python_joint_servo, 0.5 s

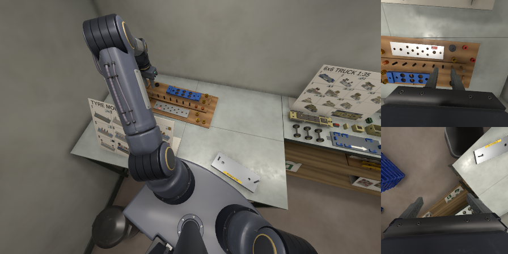R joints -16 -3 -39 97 -21 78 -4, 332 -430 1158, 1 0 -100, 29 96 0, 110. L joints 37 34 -13 79 -8 55 -27, 396 574 950, -1 0 -100, -26 96 0, 30. Torso joints 579. Base. Head 35 61. Camera 26 37 1575, 39 27 -88, 57 -82 0
right.servo_j([-0.276, -0.052, -0.687, 1.687, -0.359, 1.355, -0.064])
right.gripper.move(0.110)
left.servo_j([0.641, 0.585, -0.222, 1.371, -0.146, 0.952, -0.472])
left.gripper.move(0.030)
torso.move(0.579)
base.move(0.000, 0.000, 0.000)
head.move(0.603, 1.073)

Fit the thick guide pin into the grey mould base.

right.servo_j([-0.276, -0.054, -0.687, 1.688, -0.361, 1.355, -0.063])
left.servo_j([0.811, 0.871, -0.184, 0.970, -0.084, 1.031, -0.619])
head.move(0.601, 1.071)
